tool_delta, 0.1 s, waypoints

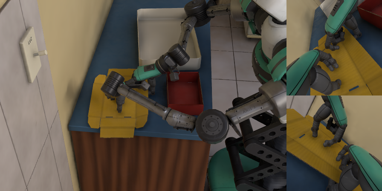R -23 977 1160, -23 97 -1, -97 -23 -3, 28, tips 16 17 107, 16 77 108, 6 43 74, -10 40 66, -21 39 60. L -89 963 1082, -1 100 5, 2 5 -100, 29, tips 14 -25 124, 24 -69 125, 6 -69 125, -9 -40 66, -21 -39 60. Base. Camera 981, 0 65 76, 100 1 0

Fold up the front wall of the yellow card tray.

R499524485501500500472t502519495i504481493m500500496r500500496l501501496 L501500511501501500501t503502502i500501500m500500500r500500500l500500499 B500499500
